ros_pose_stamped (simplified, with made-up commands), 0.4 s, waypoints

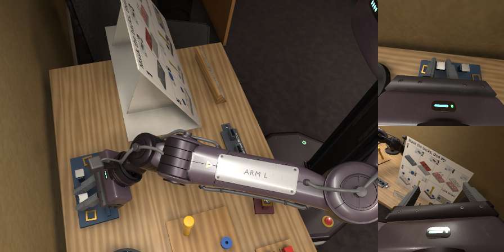R 468 -262 1169, 80 44 -41, 58 -73 36, 110. L 788 256 891, 75 17 -64, 22 -98 0, 25. Base. Camera 626 519 1607, -11 -52 -85, -99 9 7
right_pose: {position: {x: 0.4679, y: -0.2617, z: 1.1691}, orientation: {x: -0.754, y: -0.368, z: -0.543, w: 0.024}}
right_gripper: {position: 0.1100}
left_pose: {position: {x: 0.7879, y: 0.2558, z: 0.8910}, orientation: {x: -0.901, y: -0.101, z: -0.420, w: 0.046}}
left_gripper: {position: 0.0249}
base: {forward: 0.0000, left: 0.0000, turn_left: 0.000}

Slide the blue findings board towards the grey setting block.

right_pose: {position: {x: 0.4672, y: -0.2615, z: 1.1695}, orientation: {x: -0.754, y: -0.368, z: -0.544, w: 0.024}}
left_pose: {position: {x: 0.6287, y: 0.2319, z: 0.8923}, orientation: {x: -0.901, y: -0.101, z: -0.420, w: 0.045}}
left_gripper: {position: 0.0190}
base: {forward: 0.0000, left: 0.0001, turn_left: 0.000}
